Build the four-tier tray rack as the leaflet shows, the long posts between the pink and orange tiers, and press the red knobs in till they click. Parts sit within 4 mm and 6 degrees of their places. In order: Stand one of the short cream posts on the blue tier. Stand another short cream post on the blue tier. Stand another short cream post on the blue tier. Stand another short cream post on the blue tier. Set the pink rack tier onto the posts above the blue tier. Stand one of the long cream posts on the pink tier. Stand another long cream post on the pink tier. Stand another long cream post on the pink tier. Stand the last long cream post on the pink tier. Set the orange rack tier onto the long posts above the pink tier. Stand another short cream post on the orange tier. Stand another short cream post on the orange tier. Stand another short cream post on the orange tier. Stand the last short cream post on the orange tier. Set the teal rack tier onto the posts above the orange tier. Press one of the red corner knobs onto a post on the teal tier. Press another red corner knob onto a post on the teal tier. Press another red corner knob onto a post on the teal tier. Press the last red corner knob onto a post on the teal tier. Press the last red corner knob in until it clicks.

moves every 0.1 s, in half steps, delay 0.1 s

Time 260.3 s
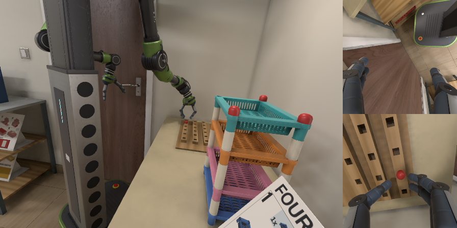C518 R537589521500600500403500523031t500476644i512524646m488524646e480498457 L405560527521596520432529433126t500575645i512426647m488426647e345486467

R500544497t500497501i500503501m500502501
R500528497500498500500
R499514499t500495502i500504501
R499504499
hold
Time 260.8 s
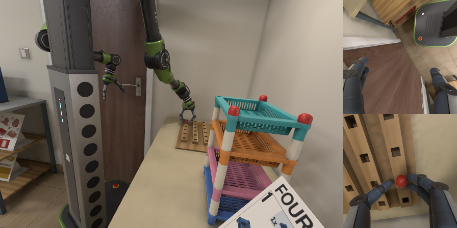C518 R537597521500600500403500522034t500474645i512525647m488525646e483496461 L405560527521596520432529433126t500575645i512426647m488426647e345486467

hold
hold
hold
R500500497
R501500496
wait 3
Rt500505500i500496500m500496500
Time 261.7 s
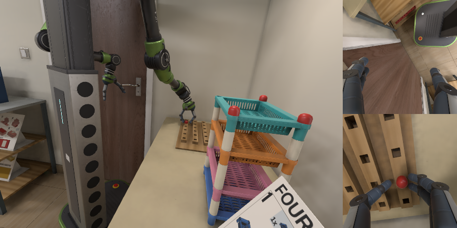C518 R537597520500600500403500522035t500473646i512525647m488525646e483496461 L405560527521596520432529433126t500575645i512426647m488426647e345486467

Rt500512500i500488500m500488500
Rt500512500i500488500
Ri500492500m500492500
Rt500506497i500496498m500496498
Rt500515492i500488494m500489494
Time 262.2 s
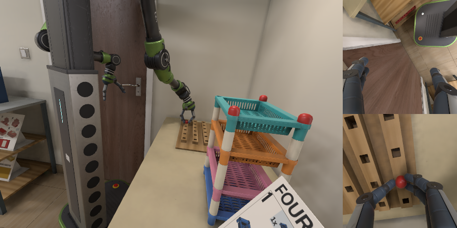C518 R537597521500600500403500522017t500483646i512518648m488517647e483496461 L405560527521596520432529433126t500575645i512426647m488426647e345486467

R500496500t500523487i500482491m500482491
R499480501500502500500i500482492m500482492
R498460496500504500500t500522489i500480492m500480492
R503440473500508500500
R507428447500514500500t500521490
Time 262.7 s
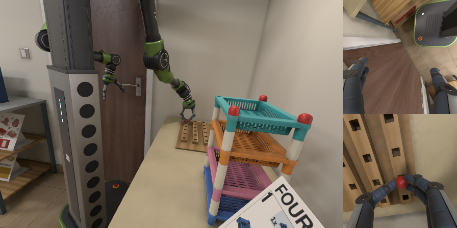C518 R537593521500600500403500524014t500486644i512517646m488517646e482496460 L405560527521596520432529433126t500575645i512426647m488426647e345486467

R510420420500518500500
R513418404500522500500
R516418396500522500500
R515420393499524501500
R514422392499524501500
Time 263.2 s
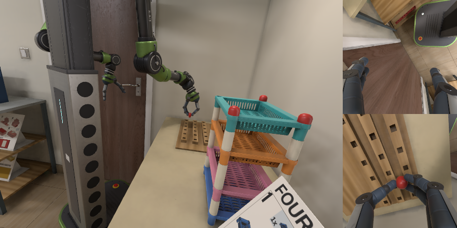C518 R540576503500600501407500537014t500486644i512517646m488517646e474501443 L405560526521596520432529433126t500575645i512426647m488426647e345486467

R514422392499524501500
R512422390499524499500
R512422390499522499500
R510424390499522499500
R510424390497522500500
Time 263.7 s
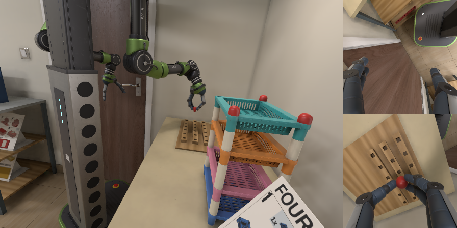C518 R543559480500600501415500553014t500486644i512517646m488517646e465501432 L405560526521596520432529433126t500575645i512426647m488426647e345486467

R510424390497524500500
R510426390499524501500
R508426389499524501500
R509428388497524500500
R508428386499522499500
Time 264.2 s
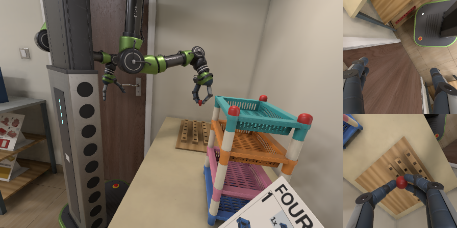C518 R545543456500600501426499567014t500486644i512517646m488517646e457501428 L405560526521596520432529433126t500575645i512426647m488426647e345486467

R507430388499522499500
R505432386497522500500t500520490i500480491m500479491
R506432385497524500500
R505434384497524500500
R504436382497524500500
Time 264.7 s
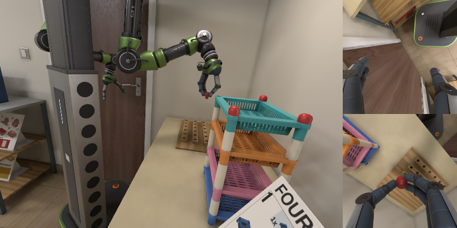C518 R546528431500600501438499578014t500486644i512517646m488517646e455501431 L405560526521596520432529433126t500575645i512426647m488426647e345486467

R502440381499524501500
R503442379499522501500
R502444378497522500500
R501448380497522500500
R498464391497520500500
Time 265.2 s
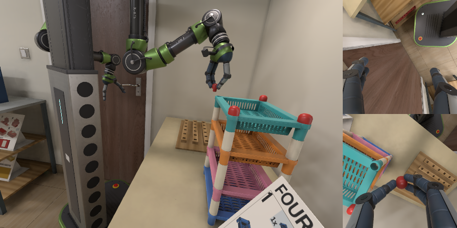C518 R547515406500600501452499588014t500486644i512517646m488517646e463501434 L405560526521596520432529433126t500575645i512426647m488426647e345486467

R499480411497518500500
R498500442
R498508472
R500510492
hold
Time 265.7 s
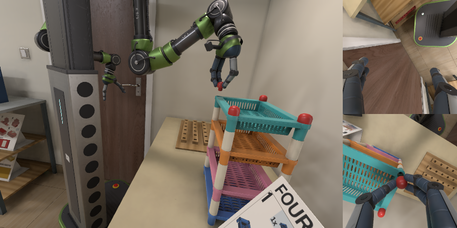C518 R547513391500600500461500592014t500486644i512517646m488517646e471501432 L405560526521596521432529433126t500575645i512426647m488426647e345486467

hold
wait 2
Rt500520491
hold
hold
R497500503
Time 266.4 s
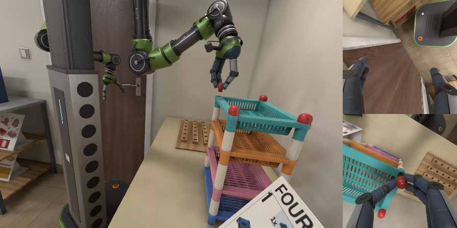C518 R547513391500600500461500592014t500486644i512517646m488517646e470501432 L405560526521596521432529433126t500575645i512426647m488426647e345486467

hold
hold
hold
R499504499504500501500
R499508499506500503500
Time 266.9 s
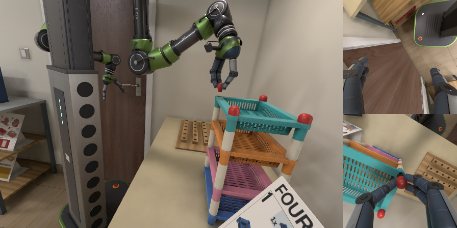C518 R547513391500600500461500592014t500486644i512516646m488517646e470501432 L405560526521596520432529433126t500575645i512426647m488426647e345486467

R500510497507500501500
R500512497507500501500
R499514499507500501500
R499516499
R499520499
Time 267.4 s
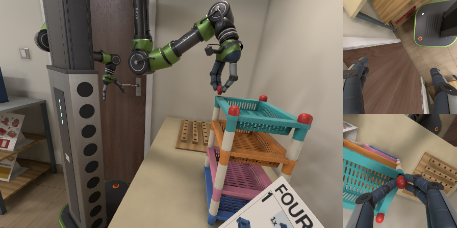C518 R547516391498600505461495592014t500486644i512516646m488517646e471501432 L405560526521596521432529433126t500575645i512426647m488426647e345486467

R497522500
R499522501
R499520501
R499514501
hold
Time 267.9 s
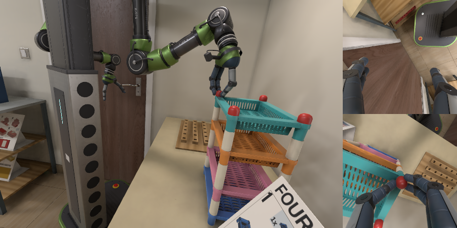C518 R547520391498600505461494592014t500486644i512517646m488517646e469501433 L405560526521596520432529433126t500575645i512426647m488426647e345486467

hold
R500508500
Rt500519492i500479491m500478490
hold
R500510500
R500512500502502504500
R500514500
hold
